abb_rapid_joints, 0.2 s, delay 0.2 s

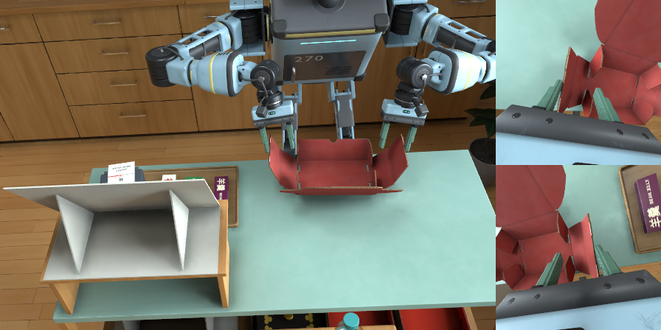R joints 128 50 -86 124 78 -81 79, 503 -170 124, 39 14 -91, -3 -99 -17, 60. L joints 118 45 -74 118 77 -85 69, 522 149 123, 35 -19 -92, -9 -98 17, 60. Torso joints 326. Base. Camera 1599 -212 1184, -70 -3 -72, 1 100 -6
T_ROB_R: MoveAbsJ [128.0,49.9,-85.9,124.3,77.6,-80.7,79.0], vmax, fine, tool0;
T_ROB_R: g_MoveTo 60.3;
T_ROB_L: MoveAbsJ [117.9,44.9,-74.4,118.1,76.7,-85.5,68.8], vmax, fine, tool0;
T_ROB_L: g_MoveTo 60.1;
Set_torso [326.1];
Set_base [0.0,0.0,0.0];

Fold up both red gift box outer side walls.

T_ROB_R: MoveAbsJ [129.0,40.2,-83.7,113.2,90.1,-81.9,77.9], vmax, fine, tool0;
T_ROB_R: g_MoveTo 59.9;
T_ROB_L: MoveAbsJ [120.2,34.5,-73.4,107.0,87.3,-88.8,69.4], vmax, fine, tool0;
T_ROB_L: g_MoveTo 59.7;
Set_base [0.2,-0.1,0.0];
